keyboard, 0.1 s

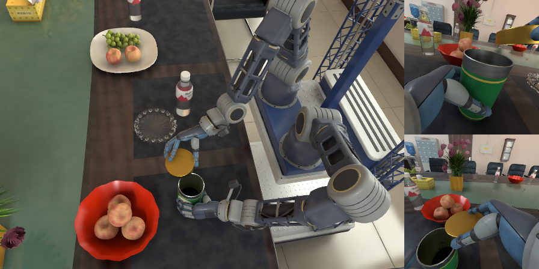R 17 841 471, -18 70 -69, -98 -6 19, 72, tips 14 -4 105, 18 74 108, 1 88 105, -11 84 102. L 51 964 405, -49 50 71, 84 5 54, 72, tips 11 5 105, 18 -79 105, 4 -80 105, -10 -76 102. Camera 1012, 8 83 56, 100 -9 0

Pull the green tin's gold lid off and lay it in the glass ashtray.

R> a7 f2 w13 e4 x15 L> x15
